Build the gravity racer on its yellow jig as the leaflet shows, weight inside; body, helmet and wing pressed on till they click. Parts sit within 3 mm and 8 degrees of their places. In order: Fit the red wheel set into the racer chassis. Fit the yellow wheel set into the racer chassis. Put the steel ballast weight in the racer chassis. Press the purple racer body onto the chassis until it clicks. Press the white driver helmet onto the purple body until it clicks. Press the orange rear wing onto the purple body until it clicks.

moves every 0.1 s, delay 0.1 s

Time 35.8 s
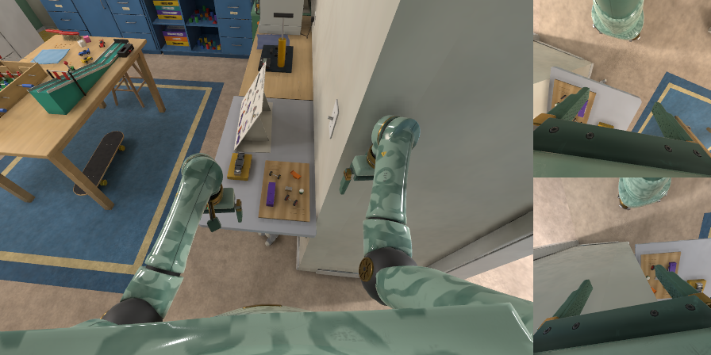C554 R562648342499600500400499495110e545606273 L460658323500600499400500495110e441612255

hold
Le491500503
Le477499507
Le467497511
Le464494514
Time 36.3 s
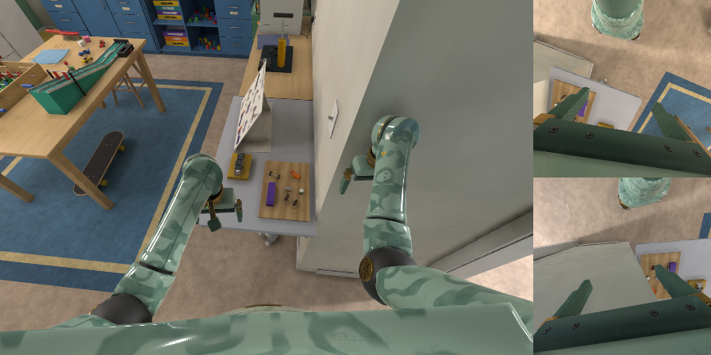C554 R562648342499600500400499495110e545606273 L460658324500600500400500495110e436612256

Le465490516
R500499499 Le466487517
L500500499e467485519
L499500499e469483520
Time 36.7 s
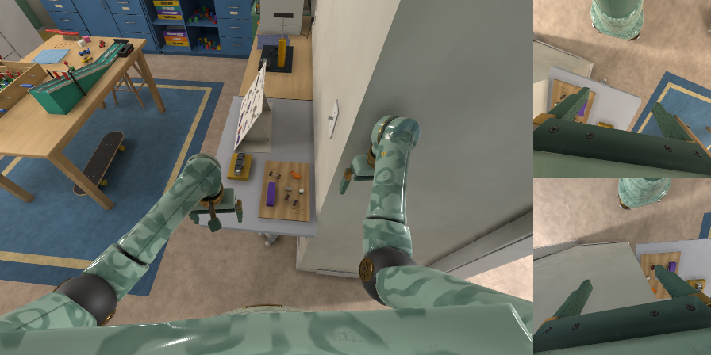C554 R562648342499600500400499495110e545606273 L460658324500600500400500495110e422608263

L498499499e473481519
R500500497 L495496496e479486510
R501500493 L491492491e482493499
R501499488 L484485484
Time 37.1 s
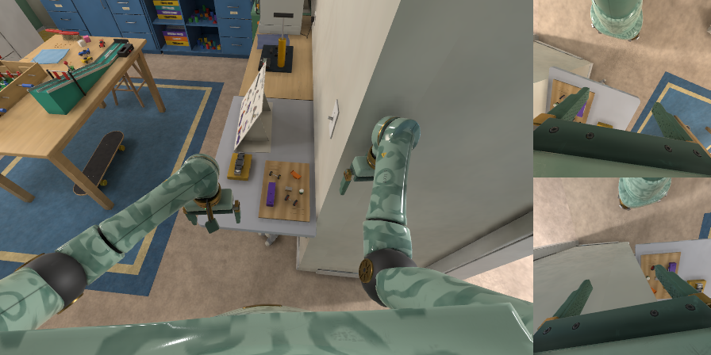C554 R562648341499600500400499495110e545606272 L459657322500600500400500495110e410601270

R500499483 L476479479e467492489
R500500479 L470475474e460486487
R500500478 L467473471e458483484
R501500479 L468473472e462482483
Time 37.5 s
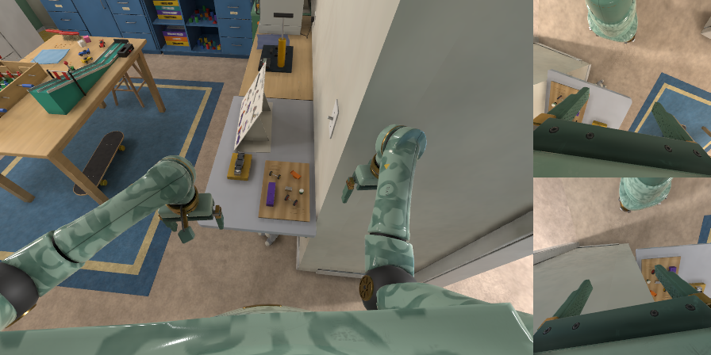C554 R563648333499600500400499495110e545609267 L448647313500600500400500495110e397597265

R501500481 L471476475e467482484
R501500486 L479482481e476485488
R501500491 L486488488
R500500496 L493494494
